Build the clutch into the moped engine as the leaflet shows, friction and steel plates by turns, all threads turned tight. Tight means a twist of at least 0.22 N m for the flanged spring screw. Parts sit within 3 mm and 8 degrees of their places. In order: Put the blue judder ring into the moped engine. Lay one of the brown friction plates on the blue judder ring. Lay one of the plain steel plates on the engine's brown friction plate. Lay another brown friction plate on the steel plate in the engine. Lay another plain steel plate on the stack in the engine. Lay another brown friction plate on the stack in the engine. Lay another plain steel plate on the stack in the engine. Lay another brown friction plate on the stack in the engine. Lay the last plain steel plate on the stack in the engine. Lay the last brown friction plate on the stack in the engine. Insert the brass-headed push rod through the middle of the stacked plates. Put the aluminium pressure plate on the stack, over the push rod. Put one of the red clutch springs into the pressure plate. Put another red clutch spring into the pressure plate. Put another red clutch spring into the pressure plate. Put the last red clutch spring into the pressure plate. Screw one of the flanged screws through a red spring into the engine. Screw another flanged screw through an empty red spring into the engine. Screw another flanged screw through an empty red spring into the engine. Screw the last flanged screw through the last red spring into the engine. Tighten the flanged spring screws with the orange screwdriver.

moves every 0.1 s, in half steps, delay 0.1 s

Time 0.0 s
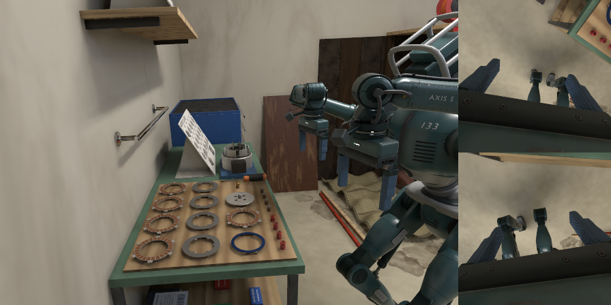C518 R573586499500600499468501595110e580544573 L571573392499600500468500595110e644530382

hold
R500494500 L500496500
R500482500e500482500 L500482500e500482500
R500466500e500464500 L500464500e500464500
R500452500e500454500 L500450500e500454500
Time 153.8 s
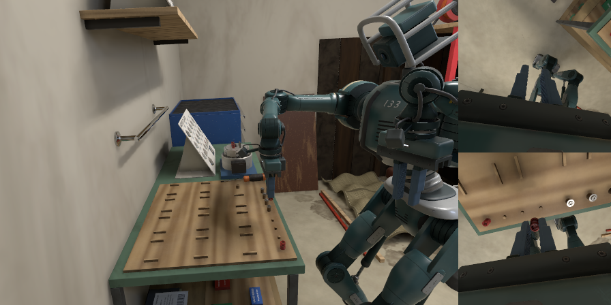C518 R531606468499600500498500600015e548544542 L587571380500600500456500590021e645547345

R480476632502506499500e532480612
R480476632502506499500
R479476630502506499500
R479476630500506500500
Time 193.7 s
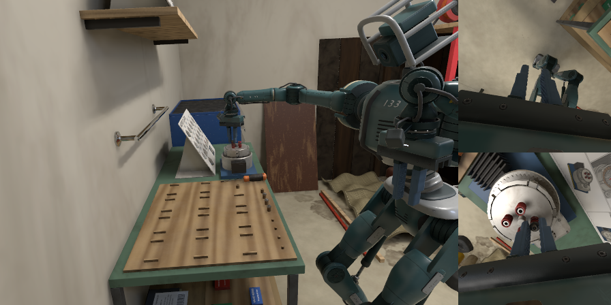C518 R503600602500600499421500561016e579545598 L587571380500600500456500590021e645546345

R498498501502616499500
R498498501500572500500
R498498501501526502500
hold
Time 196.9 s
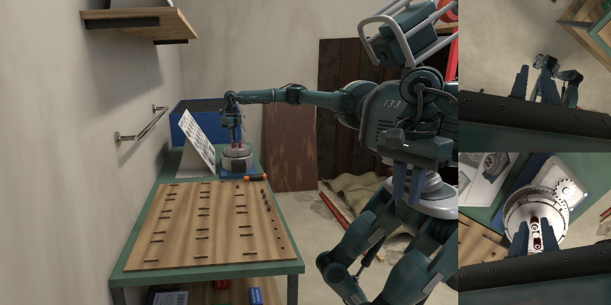C518 R503600603500600500549500587021e579546598 L587571380500600500456500590021e645546345

R500500500500480500490
R500500500500546500500
R500500500500596500500e500492500
R500500500500618500500
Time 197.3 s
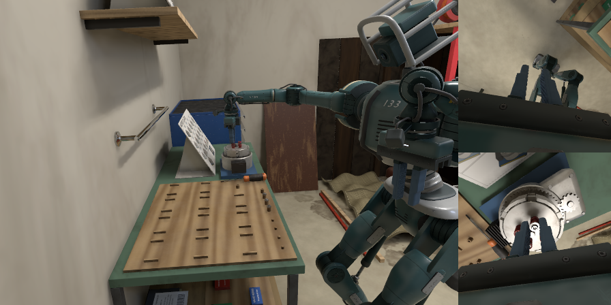C518 R503600603500600500533500594016e579546598 L587571380500600500456500590021e645546345

R499500498502622499500
R499500498501622497494
R499500498500622500500
R499500498500622500500
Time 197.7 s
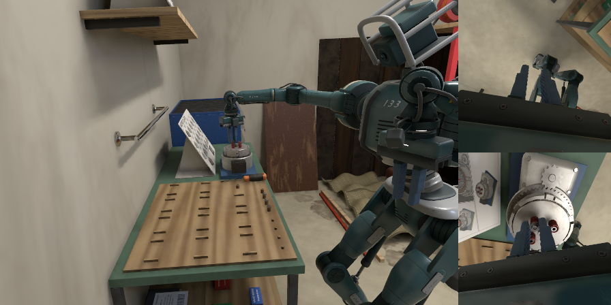C518 R503600603500600500594500535016e579545598 L587571380500600500456500590021e645546345

R498500497500622500500
R496500498500622500500
R496500498501622502500e500492500
R496500498501624502500
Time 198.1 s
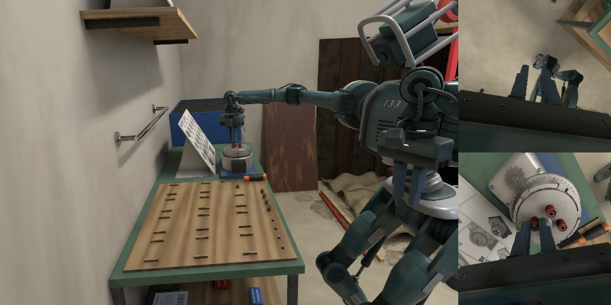C518 R504600603501600500579499439016e579545598 L587571380500600500456500590021e645546345

R494500499501624502500
R494500499500622500500
R494500499501622502500
R494500499501622502500
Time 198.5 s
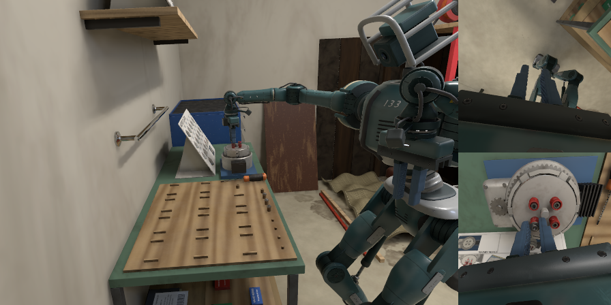C518 R504600603501600500513500401016e579545598 L587571380500600500456500590021e645546345

R496500500501622502500
R496500500503622501500
R496500500502622499500
R496500500500622500500e496492498
